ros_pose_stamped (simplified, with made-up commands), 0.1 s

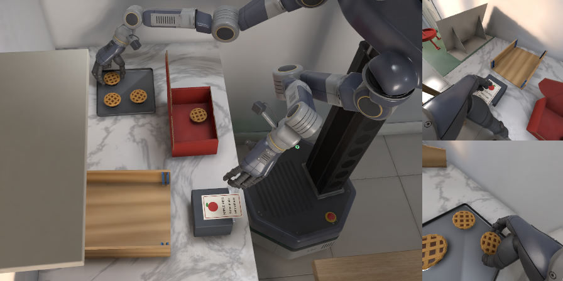R 692 -343 26, -2 21 -98, 100 7 0, 53, tips 15 14 125, 24 81 125, 6 81 125, -10 40 65, -21 39 59. L 430 192 216, 20 -50 -84, -70 -68 23, 96, tips 15 12 123, 21 -106 124, 4 -106 125, -13 -107 122, -28 -104 102. Base. Camera 758 767 1321, -21 -50 -84, -95 30 6
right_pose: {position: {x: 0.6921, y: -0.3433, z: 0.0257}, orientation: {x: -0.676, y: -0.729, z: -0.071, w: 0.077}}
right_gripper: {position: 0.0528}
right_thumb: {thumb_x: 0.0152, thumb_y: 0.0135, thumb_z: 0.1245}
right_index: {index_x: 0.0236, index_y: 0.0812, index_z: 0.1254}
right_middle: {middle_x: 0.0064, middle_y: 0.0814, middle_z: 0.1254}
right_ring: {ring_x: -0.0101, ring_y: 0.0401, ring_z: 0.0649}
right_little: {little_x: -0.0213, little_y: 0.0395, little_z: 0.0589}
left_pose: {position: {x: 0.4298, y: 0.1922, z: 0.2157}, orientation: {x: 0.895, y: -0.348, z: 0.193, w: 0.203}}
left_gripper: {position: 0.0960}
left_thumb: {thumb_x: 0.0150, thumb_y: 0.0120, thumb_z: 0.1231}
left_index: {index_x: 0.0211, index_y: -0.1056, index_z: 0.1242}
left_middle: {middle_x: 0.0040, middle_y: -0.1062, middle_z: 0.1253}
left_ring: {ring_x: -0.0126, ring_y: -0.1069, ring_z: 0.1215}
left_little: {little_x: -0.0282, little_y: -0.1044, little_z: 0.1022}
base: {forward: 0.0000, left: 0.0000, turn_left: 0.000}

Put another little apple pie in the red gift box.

right_gripper: {position: 0.0484}
right_thumb: {thumb_x: 0.0152, thumb_y: 0.0125, thumb_z: 0.1245}
right_index: {index_x: 0.0236, index_y: 0.0762, index_z: 0.1254}
right_middle: {middle_x: 0.0064, middle_y: 0.0764, middle_z: 0.1254}
right_ring: {ring_x: -0.0103, ring_y: 0.0401, ring_z: 0.0665}
right_little: {little_x: -0.0208, little_y: 0.0395, little_z: 0.0595}
left_pose: {position: {x: 0.4299, y: 0.1923, z: 0.2156}, orientation: {x: 0.895, y: -0.348, z: 0.193, w: 0.203}}
